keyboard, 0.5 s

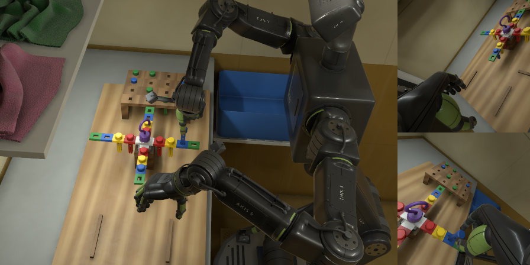R 14 981 1093, -2 100 1, 7 -1 100, 9, tips 15 30 124, 16 61 125, 6 45 62, -10 43 56, -22 42 51. L -27 931 749, 0 100 -2, 89 -1 -46, 66, tips 15 -6 124, 21 -87 125, 4 -87 125, -13 -87 121, -27 -87 110. Base. Camera 1161, 4 67 74, 100 -6 0

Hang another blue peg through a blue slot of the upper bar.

R> f27 w1 x9
